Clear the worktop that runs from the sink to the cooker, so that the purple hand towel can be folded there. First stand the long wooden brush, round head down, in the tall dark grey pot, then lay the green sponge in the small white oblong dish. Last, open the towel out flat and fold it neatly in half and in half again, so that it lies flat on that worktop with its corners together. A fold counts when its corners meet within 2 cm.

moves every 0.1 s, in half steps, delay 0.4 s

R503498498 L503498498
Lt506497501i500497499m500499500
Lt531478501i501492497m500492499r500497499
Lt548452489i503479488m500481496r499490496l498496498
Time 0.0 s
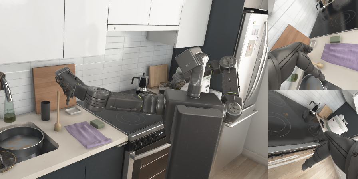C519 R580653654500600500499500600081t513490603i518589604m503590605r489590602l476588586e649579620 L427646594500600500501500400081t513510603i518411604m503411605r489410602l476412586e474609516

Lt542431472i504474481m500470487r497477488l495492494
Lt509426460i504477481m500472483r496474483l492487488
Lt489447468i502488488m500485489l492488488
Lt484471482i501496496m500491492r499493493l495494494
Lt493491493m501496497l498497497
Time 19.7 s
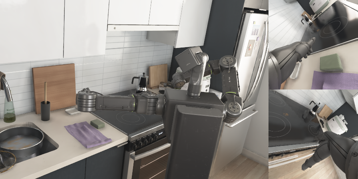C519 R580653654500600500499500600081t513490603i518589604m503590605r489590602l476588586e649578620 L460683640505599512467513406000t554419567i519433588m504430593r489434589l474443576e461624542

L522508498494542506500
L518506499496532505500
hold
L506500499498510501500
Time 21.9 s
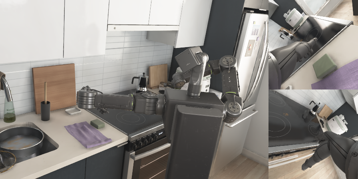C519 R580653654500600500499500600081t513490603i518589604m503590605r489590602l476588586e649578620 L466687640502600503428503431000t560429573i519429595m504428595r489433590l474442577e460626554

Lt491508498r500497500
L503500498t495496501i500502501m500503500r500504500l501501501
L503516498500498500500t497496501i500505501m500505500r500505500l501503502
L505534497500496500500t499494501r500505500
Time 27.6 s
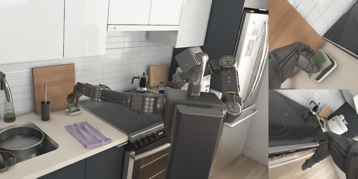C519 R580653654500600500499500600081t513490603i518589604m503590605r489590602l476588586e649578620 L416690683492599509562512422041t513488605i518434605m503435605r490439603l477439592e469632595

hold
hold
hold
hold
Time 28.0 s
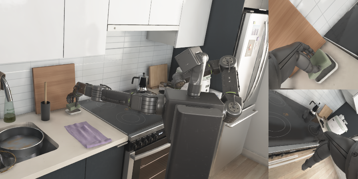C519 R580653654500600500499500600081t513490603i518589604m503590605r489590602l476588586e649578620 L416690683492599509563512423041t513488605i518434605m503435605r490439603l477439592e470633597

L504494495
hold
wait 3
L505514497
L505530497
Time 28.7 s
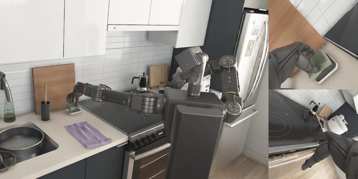C519 R580653654500600500499500600081t513490603i518589604m503590605r489590602l476588586e649578620 L416690683492599509563512423041t513488605i518434605m503435605r490439603l477439592e470633597

L505542497
L502540496t499496499
L502528496t499499499i500499500m500498500r500498500l500497501
Lt499504500i500494500m500493500r500490500l500490501
Lt500507500i500491500m500490500r500486500l500486499
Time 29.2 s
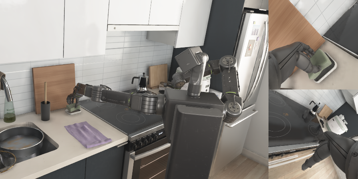C519 R580653654500600500499500600081t513490603i518589604m503590605r489590602l476588586e649578620 L416693683492599509563512423041t513488605i518434605m503435605r490439603l477439592e470633597

Lt500507500i500492500m500492500r500488499l501490499
Lt500505500m500495500
Lt500502500i500499500m500498500l500498500
Lr501500500l500498499
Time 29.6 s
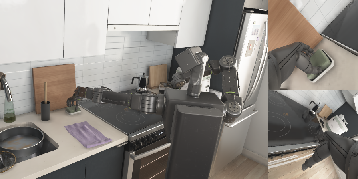C519 R580653654500600500499500600081t513490603i518589604m503590605r489590602l476588586e649578620 L416698683492599509563512423049t513492605i518430606m503430605r489432603l476432593e472636599

Lr500501500
hold
hold
hold
L504468495
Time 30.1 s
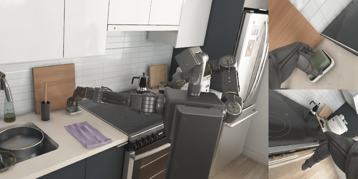C519 R580653654500600500499500600081t513490603i518589604m503590605r489590602l476588586e649578620 L416698683492599509563512423061t513497605i518424606m503424605r490424602l477425592e472637599

L505442490
L516426469
L531430442499500498500
L547454407496500498500
L558480383t500503500i500497500m500497500r500496500l499494498
L566500369495500496500t500509500i500491500m500491500r500491500l500493497
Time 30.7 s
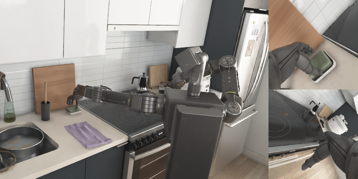C519 R580653654500600500499500600081t513490603i518589604m503590605r489590602l476588586e649578620 L416693683492599509563512423061t513497605i518424606m503424605r489424602l478425592e470635597

L570508365497500495500t500513499i500487499m500487500r500487500l500490496
L571512362496500493500
L573514361l499493497
L571516362494500494500r500498500l499495497e506486373
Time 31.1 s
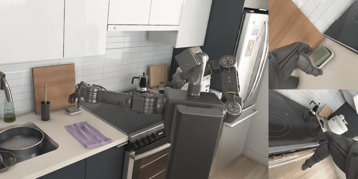C519 R580653654500600500499500600081t513490603i518589604m503590605r489590602l476588586e649578620 L423686669492599508563511423064t513499605i518422606m503422605r489422602l477423591e462628580

L571516362494500494500e514488375
L571516362494502494500
L572516364494502494500
L570518365494502494500l500501501
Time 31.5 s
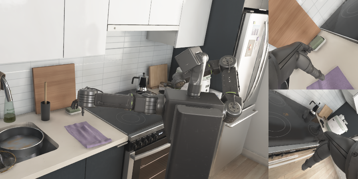C519 R580653654500600500499500600081t513490603i518589604m503590605r489590602l476588586e649578620 L433688648494600506563509423081t513510603i518412605m503411605r489411602l477415587e459625557

L567518371494500494500
L554524395l499500500e537488417
L540530427497500495500l500499500e526500447
L522526459e513504476
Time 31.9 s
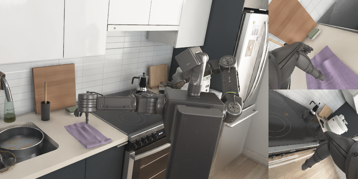C519 R580653654500600500499500600081t513490603i518589604m503590605r489590602l476588586e649578620 L442691629495600504563506423081t513511603i518412605m503410605r489410602l477412586e462623537

hold
hold
hold
hold
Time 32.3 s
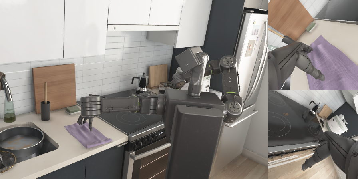C519 R580653654500600500499500600081t513490603i518589604m503590605r489590602l476588586e649578621 L452695611498600502563503423081t513511603i518412605m503410605r489410602l476413586e468621523

hold
hold
hold
L499500498
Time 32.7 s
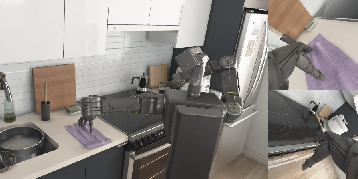C519 R580653654500600500499500600081t513490603i518589604m503590605r489590602l476588586e649579620 L452696610499600502563502423081t513511603i518412605m503410605r489410602l476412586e469621522

hold
hold
hold
hold
hold
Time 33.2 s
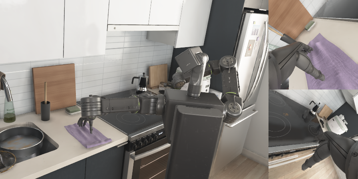C519 R580653654500600500499500600081t513490603i518589604m503590605r489590602l476588586e649578620 L452696610499600502563502422081t513511603i518412605m503410605r489410602l476412586e469621522

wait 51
R493504492504492500500t500501500i500499500m500499500r500499500l500499500 L503514498
R483510487508482498500t500506501i500494501m500493500r500493500l500495503 L504528500
R471518478512468497500t500511501i500489501m500488500r500488500l500492504 L504536500
R461524474514460496500t500515501i500486501m500488500r500488500 L502534499
R455526471517454497500t500513500i500488500m500488500r500488500l501492503 L503530498
R455528471519454496500t500511500i500489500m500488500r500488500l501492502e468508510 L502524499
R454528469519452496500t500512500i500489500m500488500r500488500l500488502e466508509 L502516499501510502500
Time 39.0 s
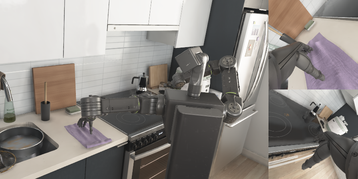C519 R579654654500600501498499600081t513491604i518588605m503589605r489589602l476587586e649579621 L452697609499600502563502423081t513511603i518412605m503410605r489410602l476412586e469622522

R454530469517452494500t500512500i500488500m500488500r500488500l500486501 L500508500500520500500
R454530469517452494500t500507499i500497499m500499499r500495500l500492500 L498508501500532500500
R452530470517452494500t502525493i500488497m500494498r500495500l500494500e483540526 L497508502500540500500t499498501
R453528472517452497500t500501500i500498500m500496500l500499500 L496508505500546500500m501501501
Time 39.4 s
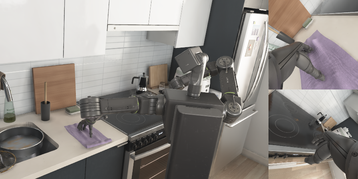C519 R572658650502599510473491596051t513508605i518570606m503572605r490571602l477576591e645580622 L452704610499600502563502422081t513511603i518412605m503410605r489410602l476412586e468624524

R453530472517452497500t501509498i500493499m500496500l500498500 L496508505500550500500t498496501m502501501
R453530472517452497500t503523489i499484495m500490498 L496508505500550500500
R452530470519452496500t499494502i500502501m500500501e479542520 L496506505500552500500i500498499
R453528472519452496500e487546522 L498506504500552500500t497495501
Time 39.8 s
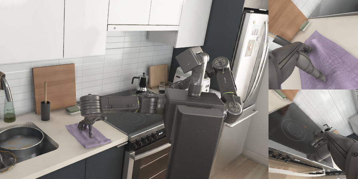C519 R565663646501598521449483584026t513523603i518560605m503563604r490561602l477563592e640582624 L452704610499600502552502415081t514513602i518412605m502410605r489410602l476412586e467621526

R453528472519452496500e486546520 L501506502500550500500
R456528473517452494500m500501500 L508506502500550500500
R456530473517452494500t500497500e484544516 L512508500500550500500m501502501
R455530471517452494500e488552519 L515508498500552500500t498496501
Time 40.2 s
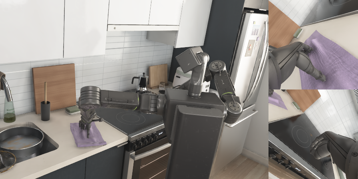C519 R558667642498596528431478569000t515539599i517548602m503555604r490559602l477561592e637589628 L452704611499600502531502405081t514512603i518412605m503410605r489410602l476412586e465612532

R455530471517452497500e494564522 L516508495499552498500t498496501i500496499
R455530471517452497500e492560519 L518508491499552498500m501502501
R454530474517452497500e494564517 L524508486499552498500t498495501
R453530472519452496500e493566516 L533508480499552498500i500501500
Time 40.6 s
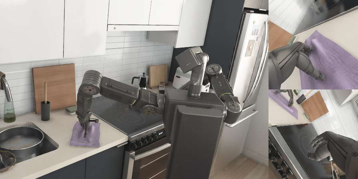C519 R549672638491592537413475543025t512520605i518558606m503558605r490559602l477561592e634596630 L451704611499600502502502400081t513511603i518413605m503410605r489410602l476412586e464599548

R454528474519452496500e491570512 L539508476499552498500t499495501m501503502
R455528471519452496500e492566510 L546508475499552498500t500497500m501504501
R456528473517452494500e493564509 L551508472499552498500t502499500
R456528473519452496500e483560503 L554508470499550498500t504499500m502506501
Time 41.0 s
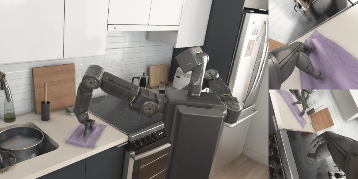C519 R541677634483589542405474516026t512520605i518558606m503558605r490559602l477561592e632605633 L454704611500600502474502403081t512510603i518410604m503409605r489410602l476412586e465596557

R457528475517452497500e479552501 L554508470499548498500t505500500
R456530473517452497500e476544498 L549508473499540498500t505499500
R456528473517452494500e470534497 L540508478499532498500t506499500
R456528473517452494500e461522493 L527508484499520498500t505499501
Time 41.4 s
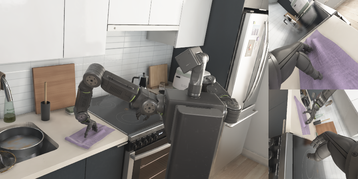C519 R534681631475586546403477491026t512520605i518558606m503558605r490559602l477561592e631615635 L459704608500600502452502413081t508507603i518411604m503408605r489410602l476412586e465595560

R458526476517454497500e454508490 Lm501504502
R464522479515462498500e456498489 Lt504499501
R474516483511470498500e462494490
R484510489506482499500e474492492
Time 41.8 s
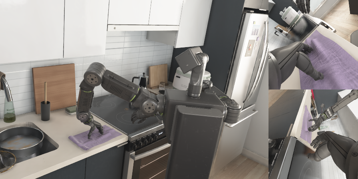C519 R526686626464582545410482461026t512520605i518558606m503558605r490559602l477561592e627623635 L467704604501600502430502428081t512507603i518411604m504410605r489410602l476412586e466594561

Re486496497 Lm501503501
hold
hold
hold
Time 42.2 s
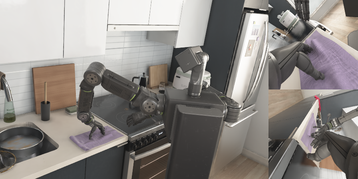C519 R519690623456579543420488441026t512520605i518558606m503558605r490559602l477561592e621624634 L469704603502600502427503431081t513509603i518411604m503411606r489410602l476412586e466594561

hold
Lt502498500
Lm501503500
R501498497
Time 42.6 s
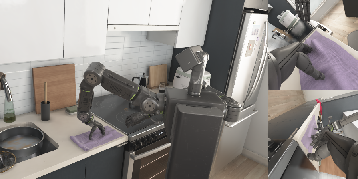C519 R518691622455578542423489437026t512520605i518558606m503558605r490559602l477561592e619623633 L469704603502600502427503431081t514509603i518411604m503411606r489410602l476412586e465594561

hold
Lt501498501m501503501
hold
hold
Lm501502501
hold
hold
Lt501498500
hold
Lt500498500
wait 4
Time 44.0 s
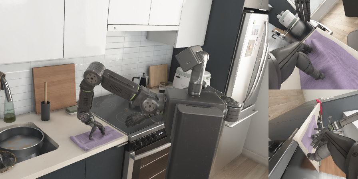C519 R518691622455578542423489437026t512520605i518558606m503558605r490559602l477561592e619623633 L469704603502600502427502431081t514508603i518411604m503410605r489410602l476412586e465594562

hold
Lm501502502
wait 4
Lt500498501m501503501
hold
hold
Lm501502500
Lt499498500
hold
hold
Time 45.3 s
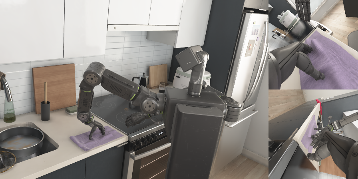C519 R518691622455578542423489437026t512520605i518558606m503558605r490559602l477561592e619623633 L469704603502600502427503431081t513509603i518411604m503410606r489410602l476412586e465594561

hold
Lm501502501
hold
hold
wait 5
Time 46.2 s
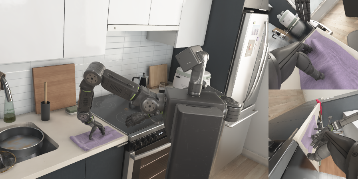C519 R518691622455578542423489437026t512520605i518558606m503558605r490559602l477561592e619623633 L469704603502600502427503431081t513508603i518411604m503410605r489410602l476412586e465594562

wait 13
L511508503
L517504506m501503502
L519484508
L516464511t500491504i500506502m500504501r500503500l500502501
L519454535502498503500t500485502i500513501m500508499r500509500l500506503
R502498496 L529456564508496505500t500485501i500515501m499509499r500512500l500508504
R493504488500498500500 L539470596511494507500t500491499i500511500m500510499r500512500
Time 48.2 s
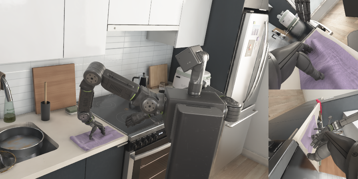C519 R518691622455578542423489437026t512520605i518558606m503558605r490559602l477561592e619623633 L470704603502600502427503431081t512508603i518411604m503411605r489410602l476412586e465593562

R479512480e476522491 L544482616514492508500t500493499i500510500m500512500r500512500l500506503e495508515
R466518474500496500500e467534487 L545490625514492508500t500490500i500511500m500512500r500512500l500510502e489530532
R459522471e463542485 L542494621516492507500t500493500i500511500m500512500r500512500l501514502e487536536
R458522469503496501500e462542483 L536502599513494506500i500505500m500511500r500511500l500513500
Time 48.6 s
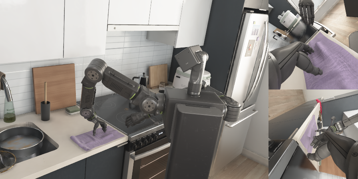C519 R518691622455579542423489437026t512520605i518558606m503558605r490559602l477561592e620623633 L472698608501600503428502431061t512495605i518424606m504419605r489418602l476417588e467589562

R460522468e463544480 L529510571512494504500t500497500i500505500m500505500r500505500l500509500
R464520470500496500500e465540481 L517510541t500497500m500504500r500504500l500504500
R467516473e473540481 Lt500497500l500503500
R477512481500498500500e480528486 Li500502499l500501500
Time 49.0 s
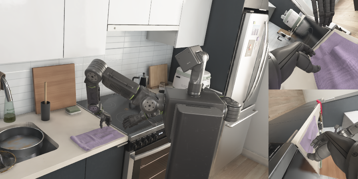C519 R514693619454579542424489436026t512520605i518558606m503558605r490559602l477561592e616627632 L479696627496599509430504428037t512485605i518437606m503434606r489433602l477430592e467592567

Re488518491 L503500501t501493499i500504499m500503499l500501500
Lt500499500i500499500m500501500
hold
Lm500499500
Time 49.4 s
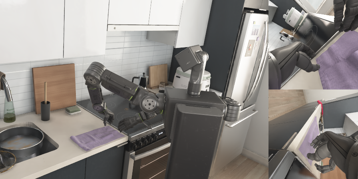C519 R507697615454579541425490435026t512520605i518558606m503558605r490559602l477561592e610633629 L482698636494599514432506427028t512482605i518441606m504440605r489440602l477438592e465596570

hold
R502506496 L500506496
R500520493e502536496 L498518492
R500532493e503550493 L497530490
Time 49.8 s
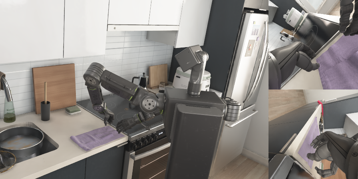C519 R505697614454579541425490434026t512520605i518558606m503558605r490559602l477561592e609636628 L482698637494599514432506427024t513479604i518442605m504442605r489441602l477439592e465597570

R500536493e502554492 L498534492
R501528495 L501526495
L502516496
L502506496
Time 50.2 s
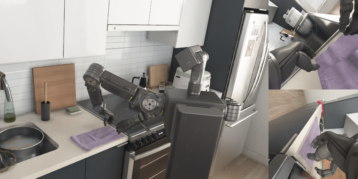C519 R505698614453578541425490434026t512520605i518558606m503558605r490559602l477561592e609637628 L482699636494599514432506427026t512480605i518441605m504441605r489441602l477439592e465598570

Lt501500500
Rt502505500i500494500m500495500r500495500l500495500 Lt501495500i500505500m500504500r500505500l500505500
hold
Rt502506500i500493500m500495500r500494500l500495500 Li500505500m500505500r500505500l500505500
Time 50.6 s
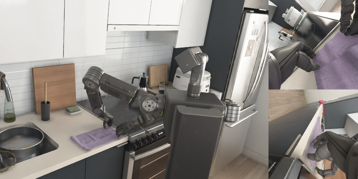C519 R505703613453578541425490434026t511520604i518558606m503558605r490559602l477561592e610644627 L482703636494599514432506427026t511480604i518441605m504441605r489441602l477439592e464602569

Rt501505500i500491499m500495500r500494500l500495500 Lt502495500i500505500m500505500r500505500l500505500
Rt501504500i500491499m500495500r500494500l500495500 Lt502495500i500505500m500505500r500505500l500505500
Rt500504500i501490499m500495500r500494500l500494500 Lt502495500i500505500m500505500r500506500l500505500
Rt500504500i501491499m500495500r500494500l500494500 Lt502494500i500506500m500505500r500506500l500506500
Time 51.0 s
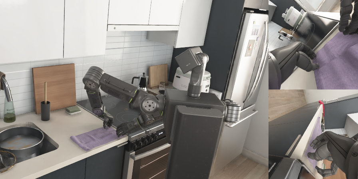C519 R505703612453578541425490434019t512523604i517556606m503554605r490555602l477557592e610645627 L481703635494599514432506427021t511478604i518445605m504445605r489445602l477444592e464602570

Rt500505500i500490499m500495500r500494500l500494500 Lt502493500i500506500m500505500r500506500l500506500
Rt500505500i500489498m500495500r500494500l500494500 Lt502493500i500506500m500505500r500506500l501506500
Rt500505500i500488497m500495500r500494500l500494500 Lt502492499i500506499m500505500r500506500l501506500
Rt500505500m500495500l501494500 Lt502491499i500507498m500505500r500506500l501506500
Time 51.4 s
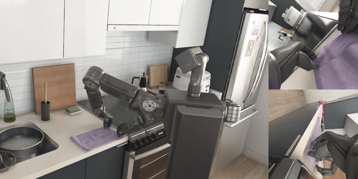C519 R505703612453578541425489434009t513528605i517552607m503548605r489548603l477550592e610645627 L481703635493599514432506427013t511476605i518451606m504451605r489451602l476450592e464602570

Rt500505500m500495500r500497499 Lt502491499m500505500
Rt500506499 Lm500505500
Rt500507499m500498499 Lt502493498i499500500m500502499
Rt501511496i499492497m500497498 Lt502487496i499504498m500504497
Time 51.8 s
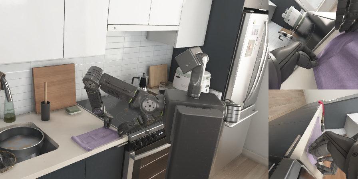C519 R505703612453578541425489434000t512534605i518543606m503542606r489540603l476543592e610645627 L481703635493599514432506427002t511472605i518458605m504457605r489459603l477457592e464602570

Rt502516494i499489496m501495497 Lt503481494i499508497m500505497
Rt502519493i499487495m501493497 Lt503479493i499509497m501506497
hold
hold
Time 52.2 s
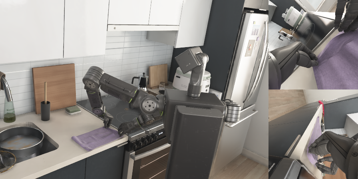C519 R505703612453578541425489434000t512535606i518543606m503540606r489538602l477540592e610645627 L481703635493599514432506427000t511471606i517459605m503459606r489462603l477460592e464602570

Ri495493497
hold
Ri497493497
Ri499491496
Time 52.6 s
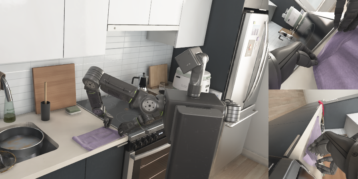C519 R505703612453578541425489434000t512540604i521538604m503539606r489538602l477540592e610644627 L481703635494599514432506427000t511469605i517459605m504458606r489462603l477460592e464602570

hold
hold
R503504501
R501494502 L500496500
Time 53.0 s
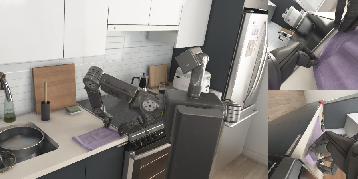C519 R505703613453578541425490434000t511540604i518539604m503540607r489538602l477540592e610645627 L482703635494599514432506427000t511469605i517459605m504458606r489462603l477460592e464602570

R500478500e504498502 L500480500
R499460498e505494504 L499462498
R500446496e508496505 L500446496
R501442495e508494505 L501442495t503485495i500507497m500506497
R500446496e505502501 L501446495t502489497i501505498m500504498
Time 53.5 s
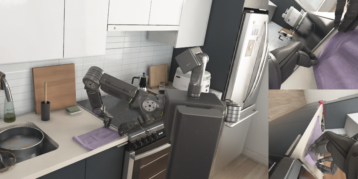C519 R505703613453579541425490434000t511540604i518539604m503540607r489538602l477540592e610644627 L482703635494599514432506427000t511469605i517458605m504458606r489462603l477460592e464602570

R498458497t502497500i500503501m501502499r500504500l500504500e504504500 L501458497
Rt501496500i501503501m500502499 L499474498
Ri501503501m500502499 Lm500505498
Ri501503501
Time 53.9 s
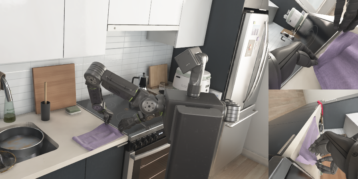C519 R505695613454579541425490434000t511540604i518539604m503540607r489538602l477540592e611644628 L481695635494599514432506427000t511469605i517458605m504458606r489462603l477460592e466595569

Rt500497500i501503501
Rt500498500
Ri501502501
Rt500499500i501501500m499500500
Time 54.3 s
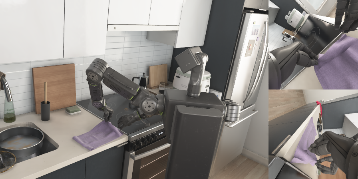C519 R504691613454579541425490434000t510539603i518540605m503542606r489542602l477543592e612644628 L481691635494599514432506427000t512469606i519458605m504458607r489462603l477460592e468591568

R503498498
hold
R505498497t500500499
hold
R503500498
hold
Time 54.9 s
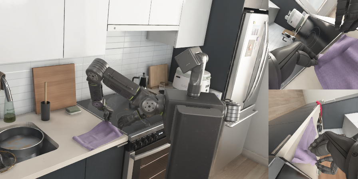C519 R504691613454579541425490434000t510539602i519540605m502542606r489542602l477544592e612644628 L481691635494599514432506427000t512469606i519458605m503458607r489462603l477460592e468591568

hold
R502506508496502498500t500498501i501502501m500501500r500501500l499501500
R503512517494504494500t500491502i501507502m500506501r500507501l499505500e496502498
R503518524491504493500t499484502i500514502m500513501r500512501l499513500e496504498
R504520526490504492500t500483501i500516501m500513500r501509500l500511500e495510496
R504518526490504492500i499510500m501509500r500509500e497512495
